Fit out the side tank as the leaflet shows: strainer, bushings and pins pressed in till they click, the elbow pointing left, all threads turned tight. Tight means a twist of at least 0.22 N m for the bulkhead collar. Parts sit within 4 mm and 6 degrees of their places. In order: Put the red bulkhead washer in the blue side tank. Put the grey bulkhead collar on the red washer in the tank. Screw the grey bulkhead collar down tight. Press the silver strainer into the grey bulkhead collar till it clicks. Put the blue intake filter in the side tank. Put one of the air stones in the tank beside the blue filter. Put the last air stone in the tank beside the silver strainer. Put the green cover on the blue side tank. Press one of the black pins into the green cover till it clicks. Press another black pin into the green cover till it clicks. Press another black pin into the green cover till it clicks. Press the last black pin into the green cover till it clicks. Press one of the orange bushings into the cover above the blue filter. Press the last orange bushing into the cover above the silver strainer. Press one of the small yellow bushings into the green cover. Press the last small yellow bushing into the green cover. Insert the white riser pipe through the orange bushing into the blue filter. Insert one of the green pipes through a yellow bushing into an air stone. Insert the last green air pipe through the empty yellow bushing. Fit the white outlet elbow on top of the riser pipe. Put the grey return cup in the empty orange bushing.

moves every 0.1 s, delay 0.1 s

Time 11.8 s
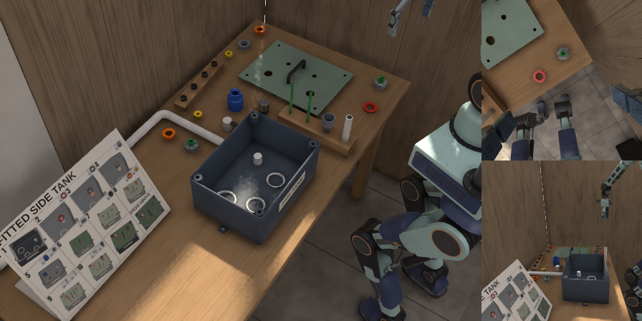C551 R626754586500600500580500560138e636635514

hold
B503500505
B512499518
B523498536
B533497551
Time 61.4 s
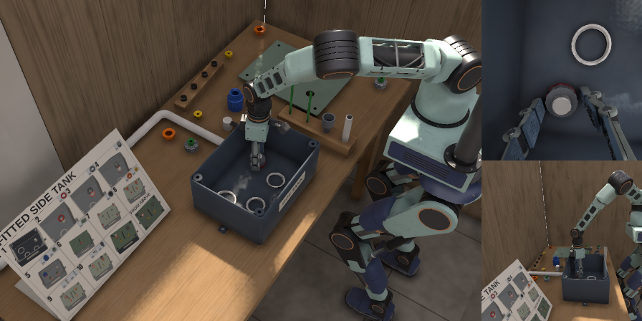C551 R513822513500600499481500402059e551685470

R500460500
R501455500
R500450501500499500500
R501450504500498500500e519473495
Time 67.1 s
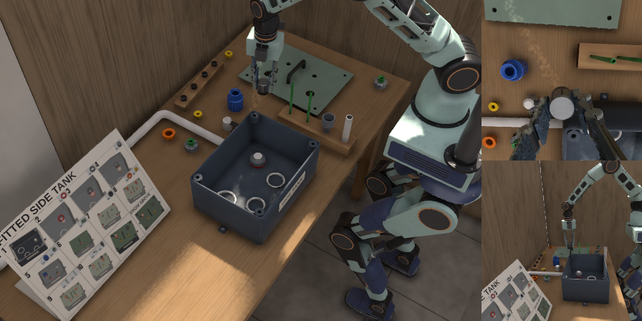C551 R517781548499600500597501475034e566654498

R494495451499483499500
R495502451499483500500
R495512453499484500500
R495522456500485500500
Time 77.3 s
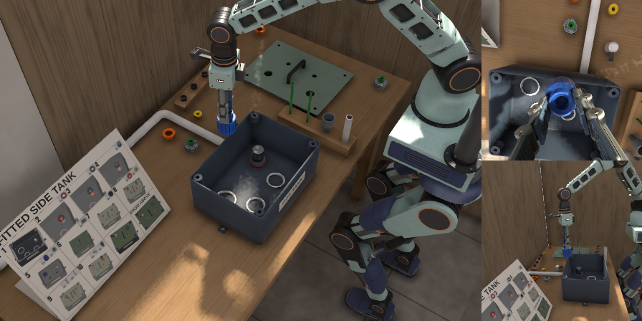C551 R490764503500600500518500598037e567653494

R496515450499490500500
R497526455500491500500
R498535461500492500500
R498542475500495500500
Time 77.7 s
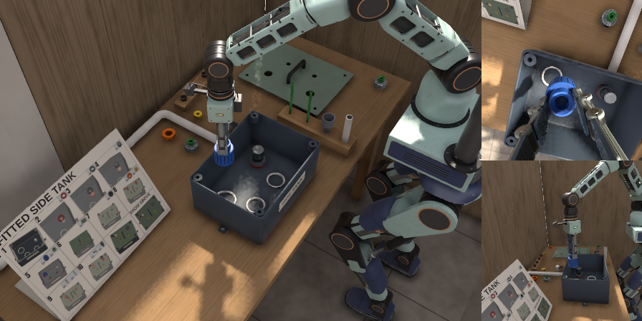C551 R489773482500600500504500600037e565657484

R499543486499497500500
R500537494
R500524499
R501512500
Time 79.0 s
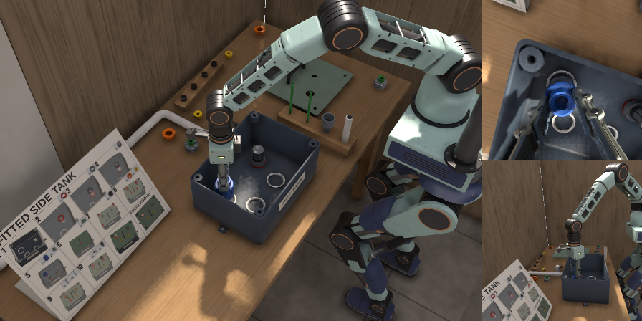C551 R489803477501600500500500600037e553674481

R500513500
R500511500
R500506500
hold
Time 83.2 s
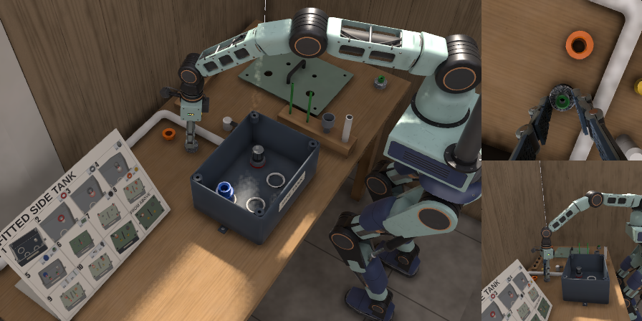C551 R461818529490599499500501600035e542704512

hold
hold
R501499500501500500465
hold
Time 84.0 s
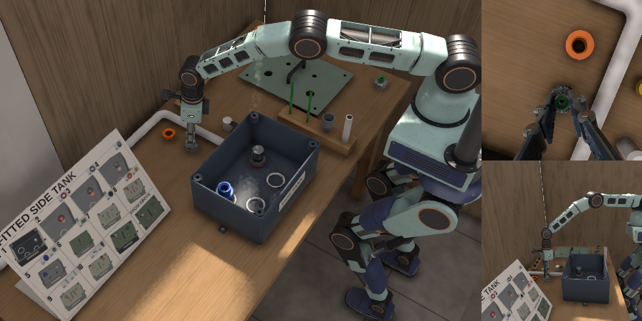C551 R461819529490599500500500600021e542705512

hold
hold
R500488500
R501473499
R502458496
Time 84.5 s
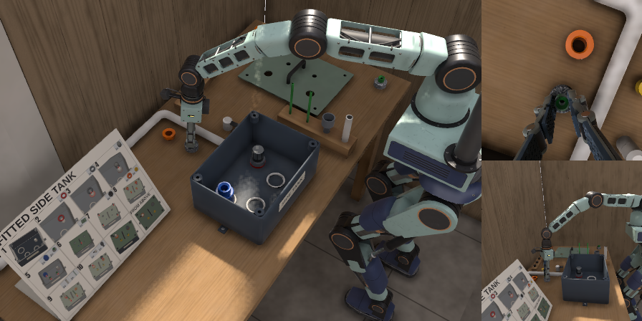C551 R461817529490599500500500600021e542703512

R506452493
R510449489e512457488
R515451484e515456485
R519455478e518456484
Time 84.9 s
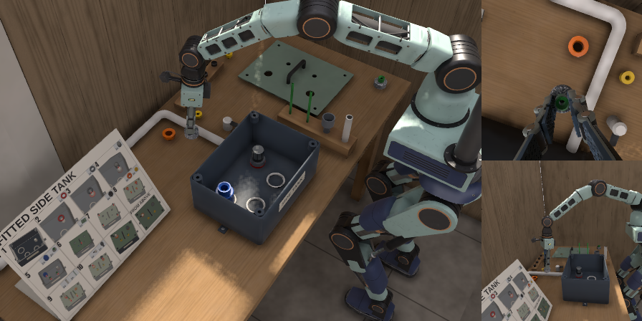C551 R463798526489599500500500600021e546686508

R522459475e521458483
R526466470e523461481
R530471466e525463479
R533479463
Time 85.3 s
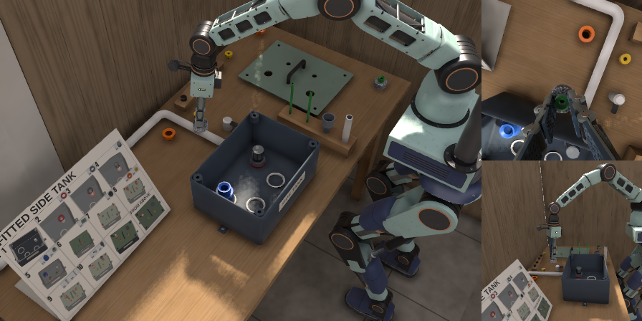C551 R473780515489599500500500600021e555667501

R534487461
R535497460
R535504460
R534513461
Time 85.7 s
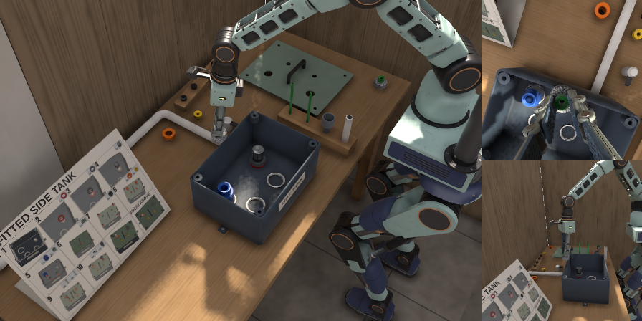C551 R487774499489599500500500600021e566654492

R533520463
R530527466
R527533469
R524537473
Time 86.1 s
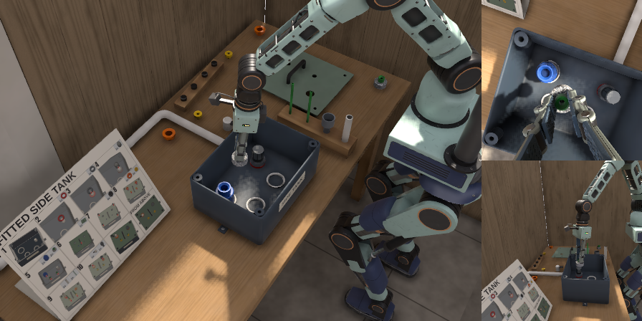C551 R501782483489599500500500600021e571651484

R519537478
R514531484
R509522489
R504510495
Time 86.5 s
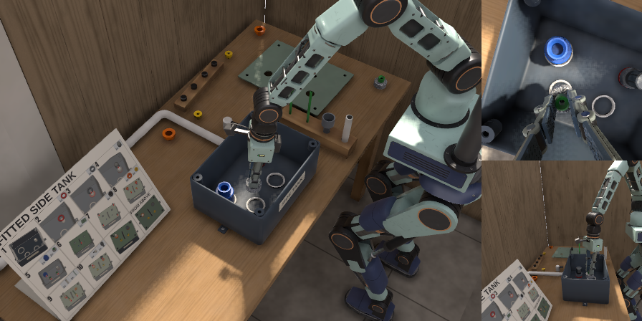C551 R510797473490599500500500600021e568656477

hold
hold
hold
R500510500
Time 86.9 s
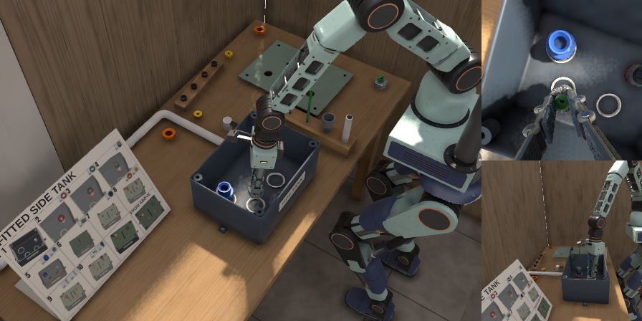C551 R511800472490599500500500600021e567657476

R501522501500500499500
R501529501
R500528500
R500523500
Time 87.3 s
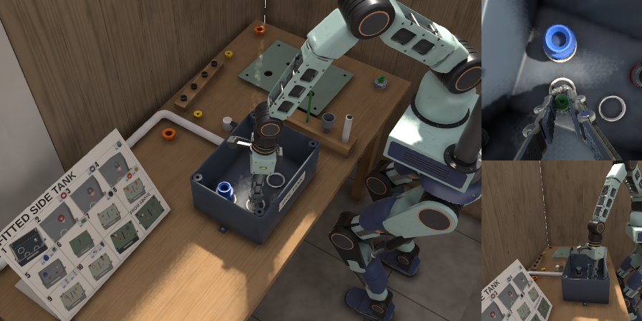C551 R511809472491600500500500600021e560665476

R500517500
R500513500
R500510500
R500506500
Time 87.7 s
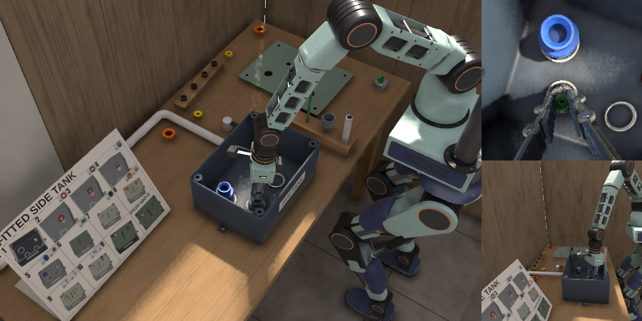C551 R511816472491600500500500600021e558668476

hold
hold
R500502500500500500513
hold
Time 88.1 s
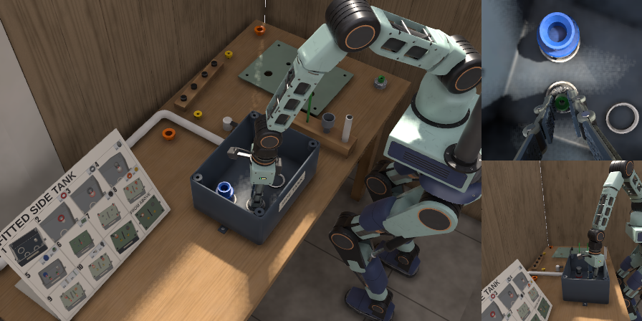C551 R511817472491600500500500600021e557669476

hold
hold
hold
hold
R501487500
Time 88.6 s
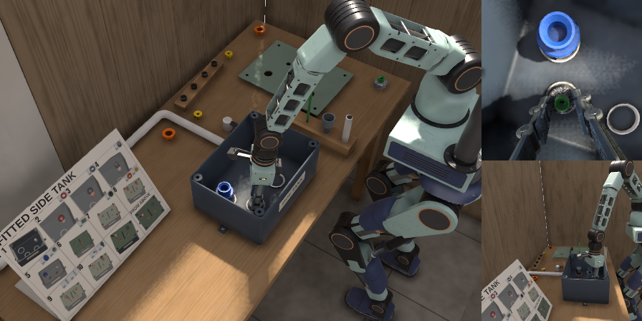C551 R511818472491600500500500600034e557670476

R502472502
R506459507500501500500
R512454514500502500509
R519457523500503499500e529464512
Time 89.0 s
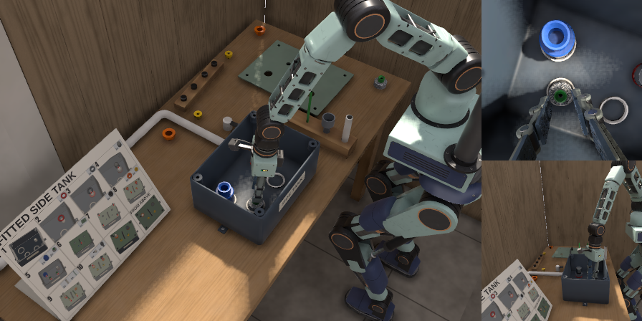C551 R513807473490600500500500600034e563661477

R525463530500503499500
R529470535500504499500
R532476538500504498500
R534482540500504498500
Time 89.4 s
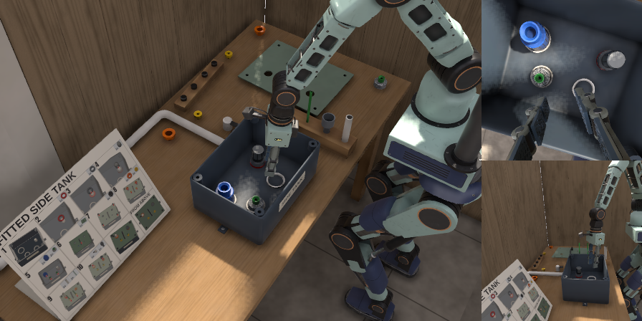C551 R523791485490600500505500600043e576646485

R535486541500505498500
R536489542501505498500
R536492542501505498500
R536495542500505498500
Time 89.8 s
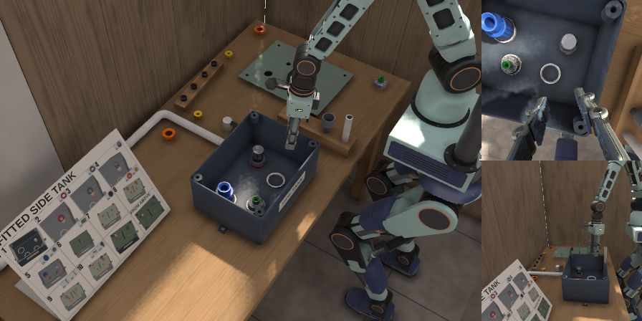C551 R540783505492600501513500599043e589637497

R536497543500505498500
R536499543500504499500
R536500543501504499500
R536502542501505498500
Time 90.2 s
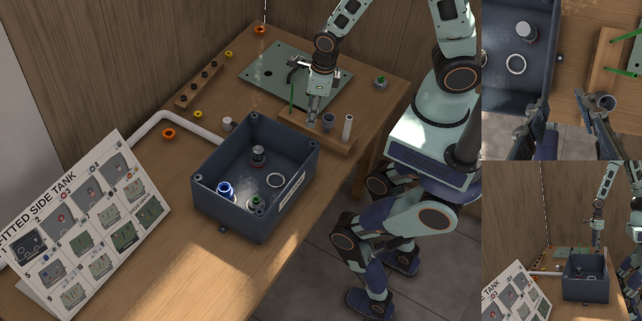C551 R553782521494600500519501598043e595634505

R536504541500505498500
R536505543500505498500
R536506543501505499500
R536508542501505499500
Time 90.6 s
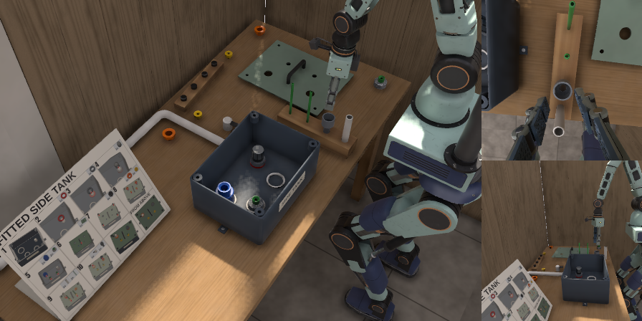C551 R571783542495600500527501596043e601634518

R536510542501505498500
R535511542500505498500e502508528
R535511541500504498500
R536513541501504498500
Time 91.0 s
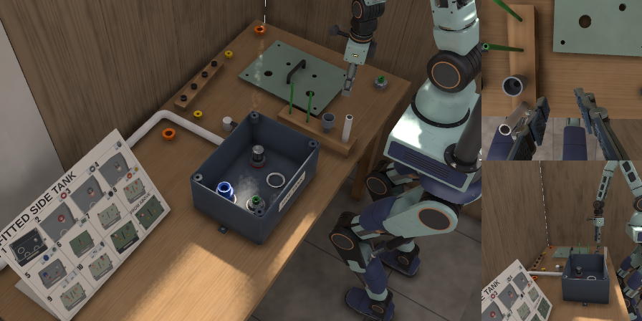C551 R584787558496600500533501594043e603636528

R535514541501505499500
R535516541500505499500
R535517541500505499500
R533519540501504499500
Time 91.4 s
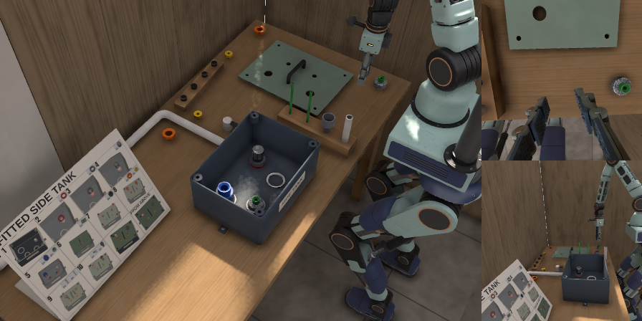C551 R600793576498600500539501592043e608642543

R533520539501504499500
R532522537501504499500
R529522534500504499500
R523518526500503499500
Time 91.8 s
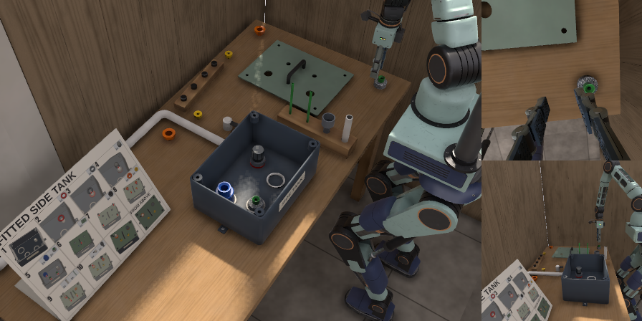C551 R616803594499600500545501589043e617654562

R515513518501502499500
R507507509
hold
R500499500
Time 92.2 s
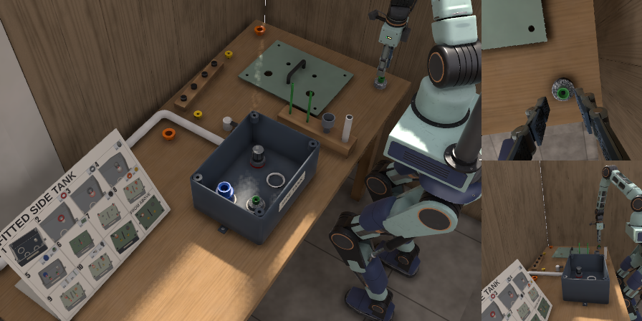C551 R621808601499600499548501588043e618658566

hold
hold
hold
R501509500500500500492
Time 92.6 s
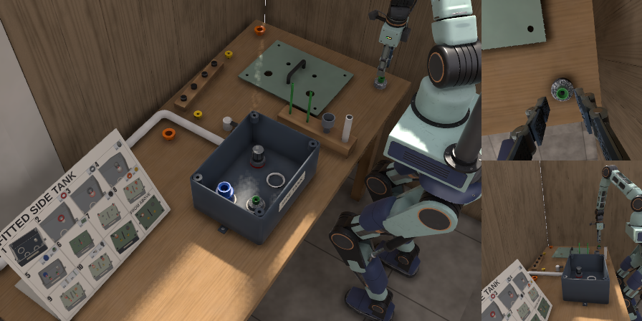C551 R621808601499600500548500588043e618658566

R501517500
R501520500
R500518500
R500516500
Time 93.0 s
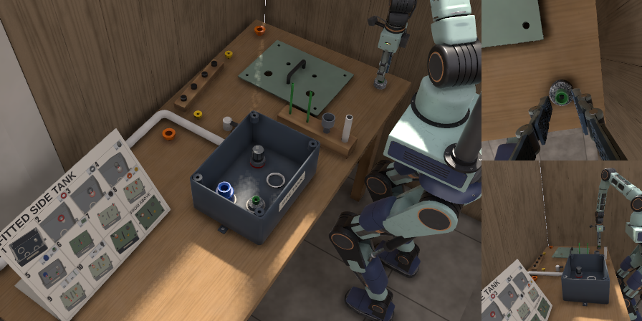C551 R621815601499600500548500588035e619662569

R500513500
R500507500
hold
R500500500
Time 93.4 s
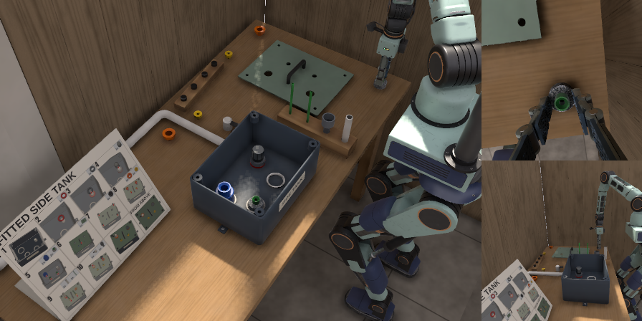C551 R621819601499600500548500588035e620666573

R500500500500500500465
hold
hold
hold
hold
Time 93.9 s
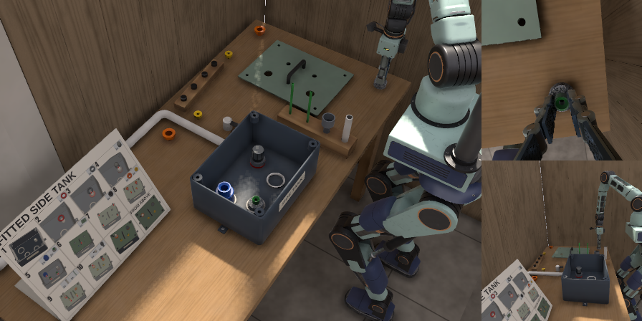C551 R622819601499600500548500588020e620666573

hold
hold
hold
R499487499
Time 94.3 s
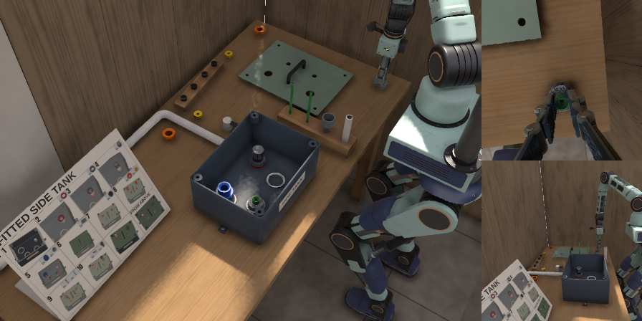C551 R621819601499600500548500588020e620666573

R497473497
R490464488e486470473
R483461480e481467466
R475461473e480467461
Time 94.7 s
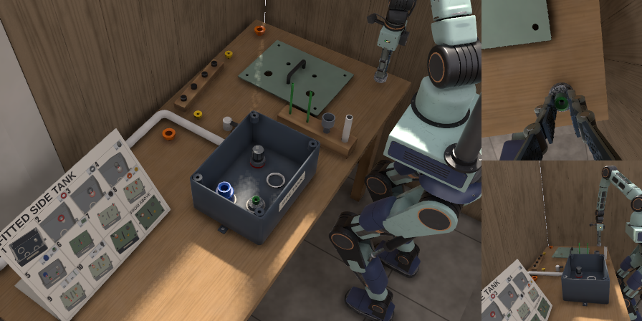C551 R619807598499600500548500588020e617658566

R472466469e482471461
R470471466
R468474465
R467477464
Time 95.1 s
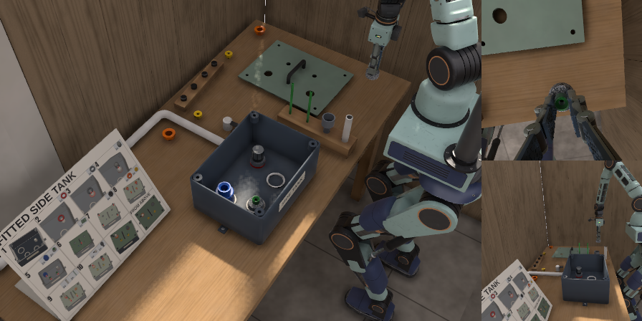C551 R606793584500600501548500588020e610645548

R466479463
R466481462
R466483462
R466484461
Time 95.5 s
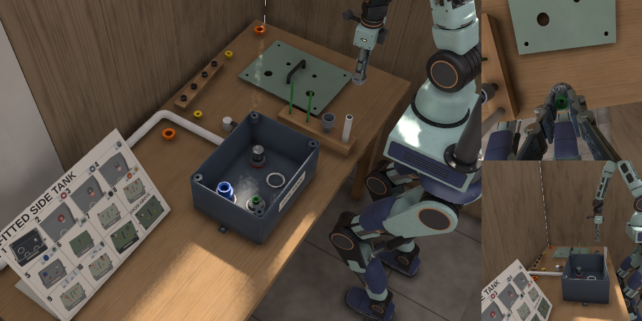C551 R592784568500600500548500588020e605637531

R465485461
R465487461
R465489461
R464490461
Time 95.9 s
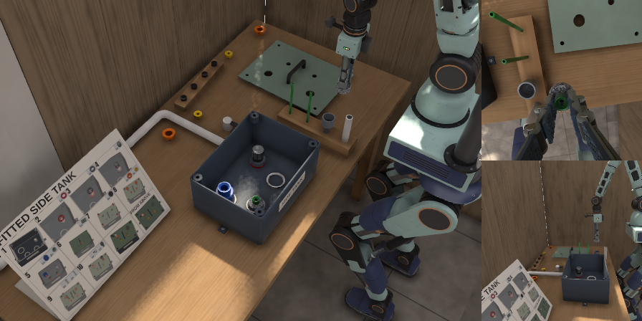C551 R575777549500600500548499588020e604632514

R463491460
R463493459
R464495460
R464497460
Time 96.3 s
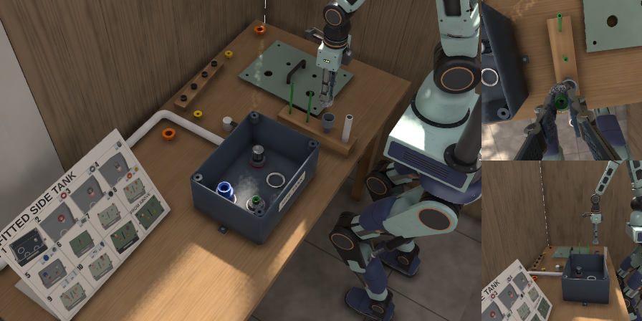C551 R561774533500600501548499588020e603631508

R464499460
R463502459
R464505459
R465510461
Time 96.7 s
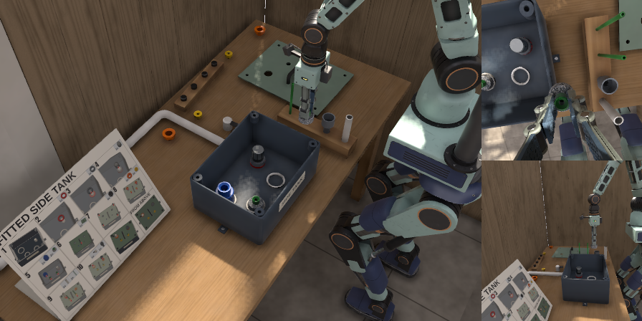C551 R543775513501600500548499588020e594634500

R466515462499500501500e471514482
R468523465
R472531470
R480538479
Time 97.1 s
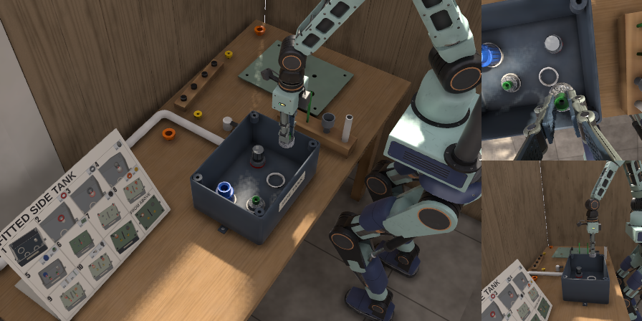C551 R530785498501600500548500588020e579643492

R488540488
R495535495
R499525500
R501512501
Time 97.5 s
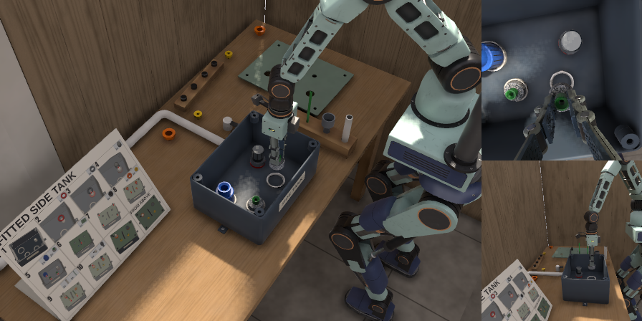C551 R527799495501600500548500588020e569651490

hold
hold
R500500500
hold
R500506500
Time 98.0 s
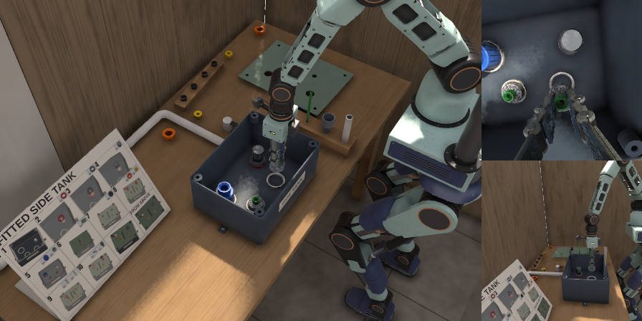C551 R527801495500600499548501588020e567653491

R500516501
R500525501
R500528500
R500526500
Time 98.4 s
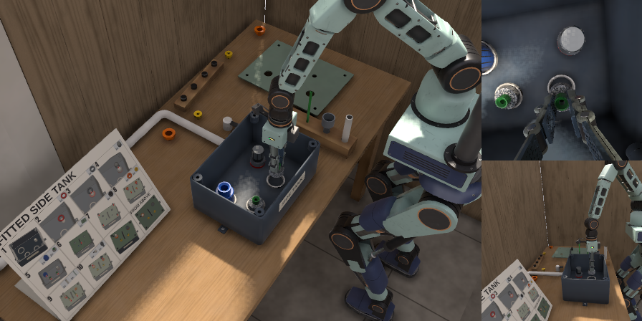C551 R527808495500600500548500588020e563657491

R500520500
R500515500
R500512500
R500509500
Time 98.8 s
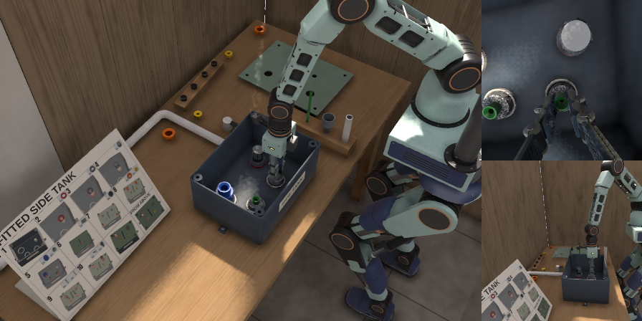C551 R527817495500600500548500588020e557664492

hold
hold
R500503500500500500514
hold
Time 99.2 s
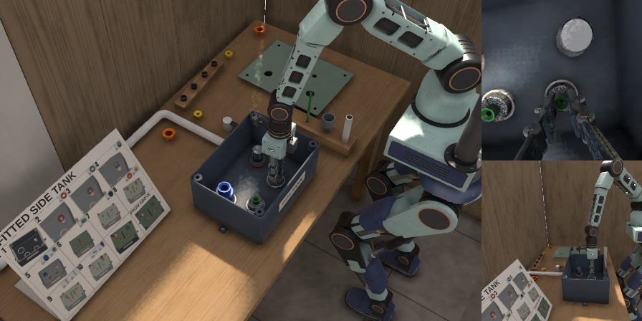C551 R527818495500600499548501588020e556665492

hold
hold
hold
hold
R501488500
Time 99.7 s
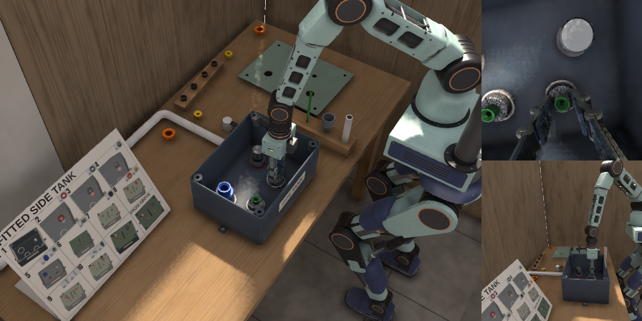C551 R527818495500600499548501588033e556665492

R501474500
R500459501
R501452503500499500500
R502449510500496500500
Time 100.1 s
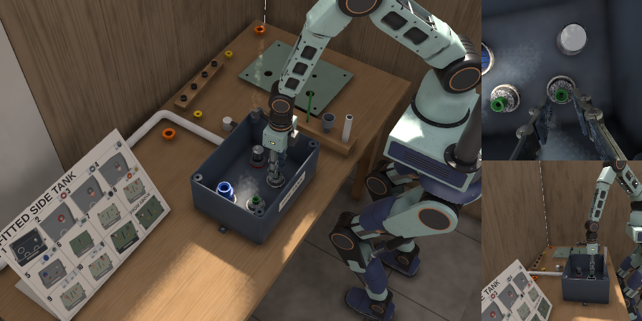C551 R527808495499600499548501588034e563658492

R504451519500493499503
R505456530500490499500
R507463538500487499500
R508470544500485499500
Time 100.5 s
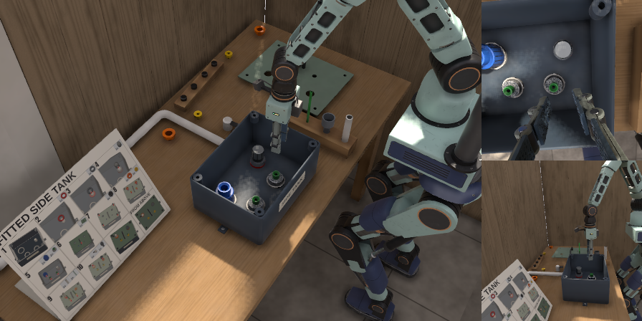C551 R528787503499600499539501592037e577644497

R509475547501484499500
R509479550501482500500
R510484550501482500500
R510488552501482499500
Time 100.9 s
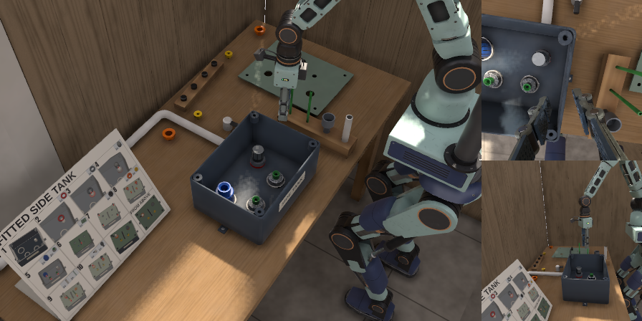C551 R532775523499600499515501599037e587638507

R510491552500482499500
R510494553500482500500
R510497552501481500500
R509500552501481500500e500507521
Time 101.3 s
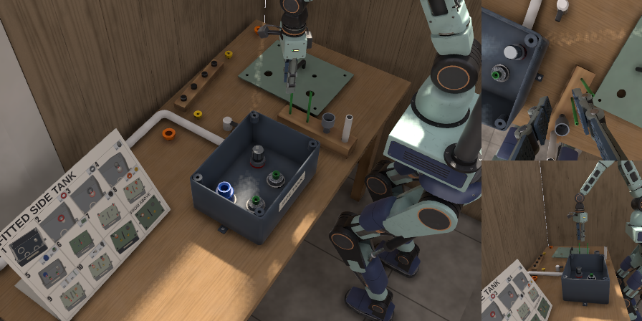C551 R536771545500600499488501599037e591638518

R510503552501482500500
R510505553501482500500
R511508553501481500500
R510512552501481500500
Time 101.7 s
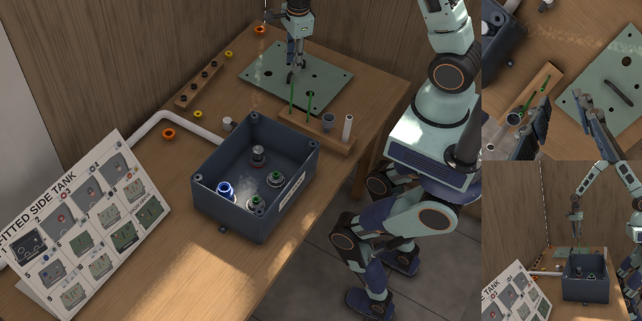C551 R540772568500600499461500592037e591642529

R509515551501482500500
R509519550501483500500
R509523547501483500500
R509529544501484501500
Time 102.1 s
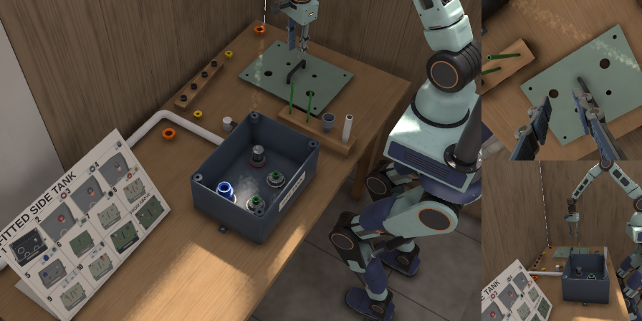C551 R545780593500600499435501576037e590653548

R507535540501486501500
R506540531501489500500
R504541521501492500500
R502535512501496501500
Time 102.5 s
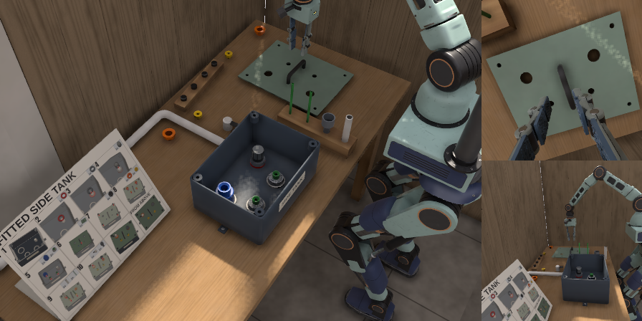C551 R548795609500600499421501562037e589667561

R500525505
R500512501
R500504500
hold
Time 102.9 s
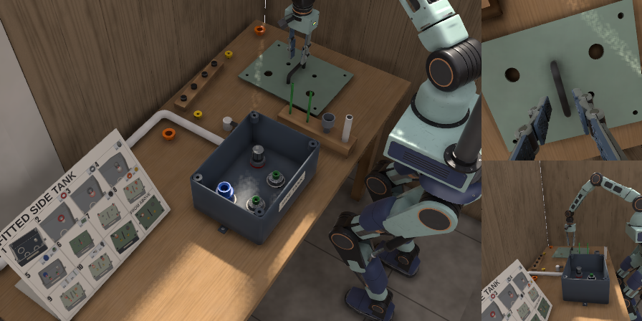C551 R548804611499600499420500560037e588671564

hold
R499508499500499500491
R499516499
R500520499
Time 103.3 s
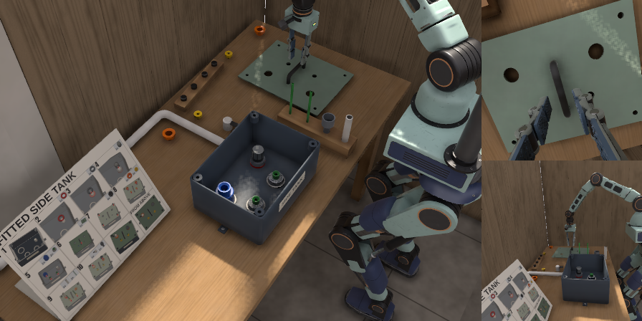C551 R548805611499600500420500560037e588672564

R501518500
R500516500
R500514500
R500508499
